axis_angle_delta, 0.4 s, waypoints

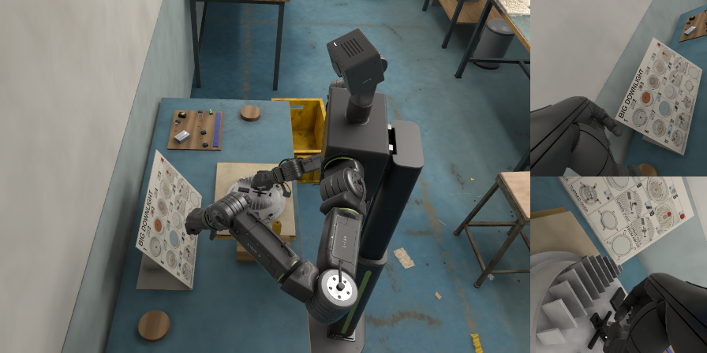R 323 -145 77, 10 -30 -95, 99 10 7, 0, tips 15 29 90, 16 46 92, 6 36 59, -8 34 53, -18 33 48. L 419 329 421, 0 0 -100, -91 42 0, 25, tips 13 -13 105, 13 -65 105, 5 -36 63, -8 -34 55, -18 -33 50. Base. Camera 207 1007 1410, 6 -67 -74, -99 -14 5

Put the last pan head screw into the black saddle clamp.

right position: 0.3 0.6 -0.9; rotation: -0.68 -0.01 -0.73 7.7; gripper: 0.0; thumb: 0.0 0.1 0.0; index: 0.0 -0.2 -0.1; middle: 0.0 0.0 0.1; ring: 0.0 0.0 0.0; little: 0.0 0.0 0.0
left position: 0.0 0.0 0.0; rotation: 0.60 -0.77 -0.19 0.1; gripper: 2.5; thumb: 0.0 0.0 0.0; middle: -0.1 0.0 0.0; ring: 0.0 0.1 0.0; little: 0.0 0.0 0.0
base: 0.0 0.0 0.0
